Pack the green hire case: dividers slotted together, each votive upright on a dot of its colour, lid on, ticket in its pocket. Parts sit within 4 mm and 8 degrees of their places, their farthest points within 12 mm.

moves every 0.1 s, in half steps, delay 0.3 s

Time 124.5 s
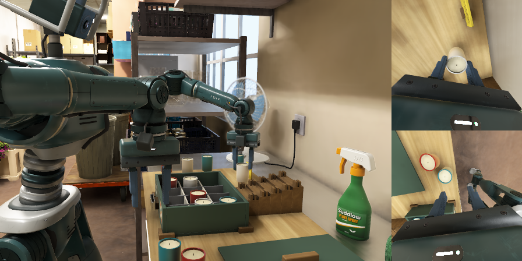C510 R477567406500600499404500473050e433508346 L542585541501600500591500458045e477509574

L467466405501514502500
L465478399501514502500
L465484399500516500500
L465486399498516501500
L465486399498516501500e518484448
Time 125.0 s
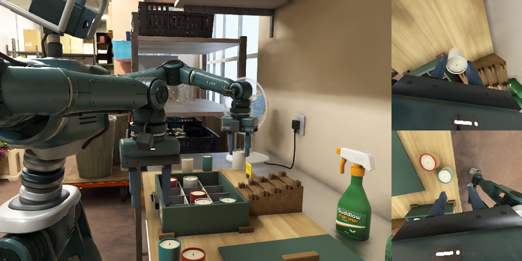C510 R477567406500600499404500473050e433508346 L534570520500600501586500449045e479500567

L465488399500514500500e517482442
L465492399500514500500e517488437
L466500401500514500500e517496435
L469512409500514500500
L476526429500512500500
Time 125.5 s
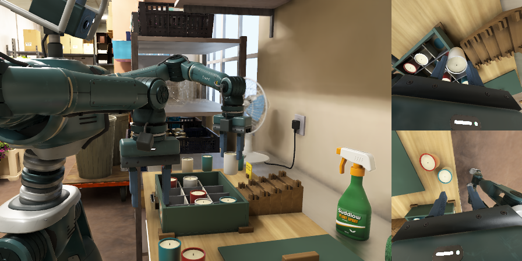C510 R477567406500600499404500473050e433508346 L525566494500600501578500438045e484496553

L484538455
L493538479498502501500
L497530493498502501500
L500516500
hold
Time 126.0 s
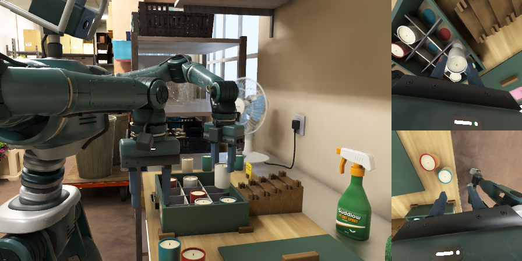C510 R477567406500600499404500473050e433508346 L518572476500600501572501430045e487499541

hold
L500498500
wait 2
L500510500
L503522501
L501536502
